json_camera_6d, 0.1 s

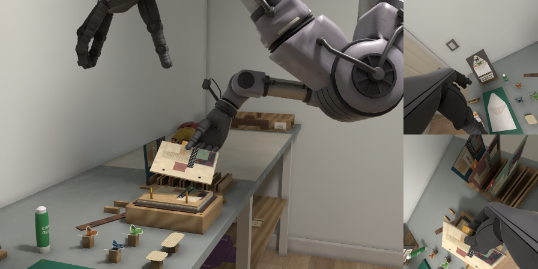R -34 36 1176, -54 50 -68, -21 69 69, 0, tips 15 40 123, 21 54 125, 5 52 125, -11 50 121, -28 49 108. L -113 -113 685, -1 98 19, 100 2 -3, 96, tips 15 12 123, 26 -105 124, 5 -106 125, -16 -106 122, -40 -102 103. Base. Camera 407, 1 -98 -18
{"right": {"position": [-0.034, 0.036, 1.176], "rotation": [-0.814, -0.515, 0.268, -0.214, 0.695, 0.687], "gripper": 0.000, "thumb": [0.015, 0.040, 0.123], "index": [0.021, 0.054, 0.125], "middle": [0.005, 0.052, 0.125], "ring": [-0.011, 0.050, 0.121], "little": [-0.028, 0.049, 0.108]}, "left": {"position": [-0.113, -0.113, 0.685], "rotation": [0.035, -0.185, 0.982, 0.999, 0.020, -0.032], "gripper": 0.096, "thumb": [0.015, 0.012, 0.123], "index": [0.026, -0.105, 0.124], "middle": [0.005, -0.106, 0.125], "ring": [-0.016, -0.106, 0.122], "little": [-0.040, -0.102, 0.103]}, "base": [0.000, 0.000, 0.000]}

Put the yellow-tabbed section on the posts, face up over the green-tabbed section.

{"right": {"position": [-0.033, 0.060, 1.185], "rotation": [-0.793, -0.414, 0.447, -0.058, 0.782, 0.621], "gripper": 0.000, "thumb": [0.020, 0.075, 0.104], "index": [0.019, 0.032, 0.113], "middle": [0.005, 0.043, 0.120], "ring": [-0.011, 0.047, 0.119], "little": [-0.030, 0.049, 0.108]}, "left": {"position": [-0.113, -0.113, 0.685], "rotation": [0.035, -0.185, 0.982, 0.999, 0.020, -0.032], "gripper": 0.096, "thumb": [0.015, 0.012, 0.123], "index": [0.026, -0.105, 0.124], "middle": [0.005, -0.106, 0.125], "ring": [-0.016, -0.106, 0.122], "little": [-0.040, -0.102, 0.103]}, "base": [0.000, 0.000, 0.000]}
